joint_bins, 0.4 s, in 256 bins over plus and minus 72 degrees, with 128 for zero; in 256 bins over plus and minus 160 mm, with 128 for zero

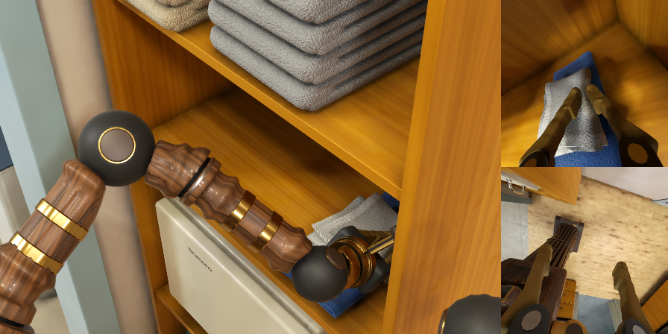R joints 169 19 25 107 -23 -71 31, 388 -195 1400, 0 0 -100, 0 -100 0, 100. L joints 124 13 48 98 52 61 93, 639 102 1281, 85 15 -51, -1 -95 -30, 8. Torso joints 614. Camera 27 -363 2137, 45 58 -68, 77 -63 -4

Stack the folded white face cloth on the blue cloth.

128 128 128 128 128 128 128 255 128 127 129 127 129 128 128 91 128
